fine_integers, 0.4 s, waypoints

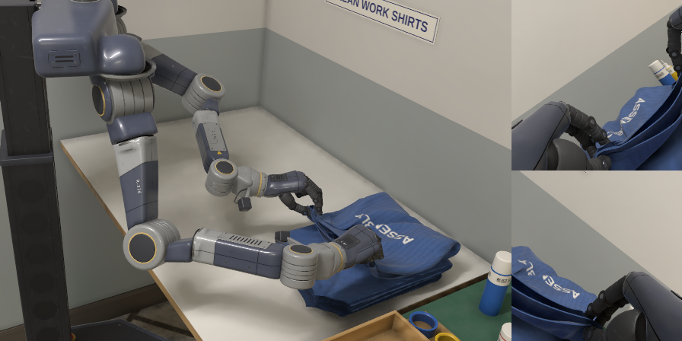R 556 -448 925, 63 24 -74, 69 26 67, 1, tips 17 38 124, 26 54 126, 7 55 127, -10 43 56, -22 42 51. L 514 -250 925, 65 -15 -74, -72 16 -67, 2, tips 18 -38 124, 27 -56 125, 6 -54 125, -10 -43 56, -22 -42 51. Base. Camera -52 -1373 1692, 30 83 -47, 95 -31 7
55618,-44752,92547,14835,21372,8280,109,1687,3827,12399,2559,5412,12622,652,5458,12711,-977,4273,5646,-2194,4166,5134,51431,-25025,92475,-16080,20097,-7738,194,1761,-3814,12437,2744,-5633,12540,628,-5383,12506,-980,-4300,5575,-2201,-4174,5115,0,0,0

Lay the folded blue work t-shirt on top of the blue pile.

53976,-45084,90777,14760,21259,8367,0,2083,7619,10303,1797,3203,11541,442,3326,11352,-985,4289,5629,-2081,4147,5179,49733,-25416,90815,-15911,20048,-7943,0,2042,-7690,10320,1991,-3720,11652,498,-3740,11549,-988,-4318,5542,-2167,-4175,5121,-4,2,0
